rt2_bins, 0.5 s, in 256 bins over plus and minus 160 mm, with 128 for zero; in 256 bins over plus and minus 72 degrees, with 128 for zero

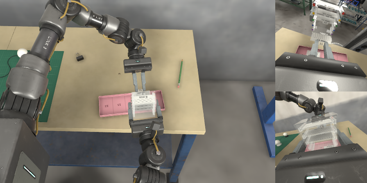R 440 382 148, -15 99 0, 99 15 0, 90. L 427 475 121, 13 -90 -42, -99 -15 0, 19. Camera 427 -140 1009, -1 56 -83, 100 2 0

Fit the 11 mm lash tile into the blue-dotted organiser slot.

0 128 128 128 128 128 128 70 130 115 138 128 128 128 255
